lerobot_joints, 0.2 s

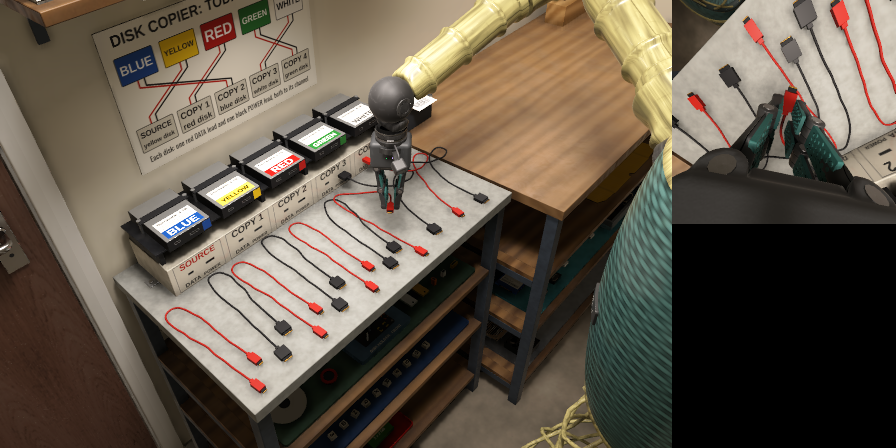R joints 128 61 42 124 -83 -69 -48, 596 -319 82, 1 1 -100, 98 21 1, 14. Torso joints 580. Camera 310 625 861, 31 -69 -65, -93 -35 -7
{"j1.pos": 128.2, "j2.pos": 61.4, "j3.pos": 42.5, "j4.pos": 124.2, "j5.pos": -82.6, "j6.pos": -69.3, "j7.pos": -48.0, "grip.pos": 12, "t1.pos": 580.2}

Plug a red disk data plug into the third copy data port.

{"j1.pos": 128.7, "j2.pos": 59.7, "j3.pos": 41.7, "j4.pos": 121.3, "j5.pos": -81.0, "j6.pos": -68.6, "j7.pos": -25.0, "grip.pos": 0, "t1.pos": 578.9}
